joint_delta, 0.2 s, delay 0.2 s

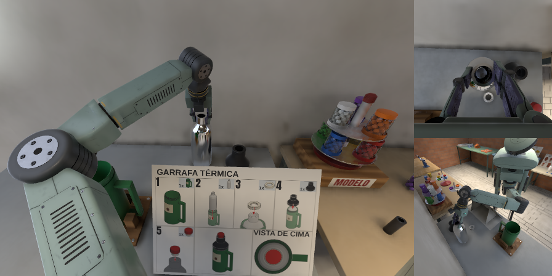R joints -20 106 72 93 91 86 -47, 760 -299 246, 39 -24 -89, -48 -87 3, 42. Torso joints 608. Base. Camera 233 -41 573, 71 -38 -59, -47 -88 0

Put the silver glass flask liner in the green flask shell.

R502558458451455554526492 B500500500
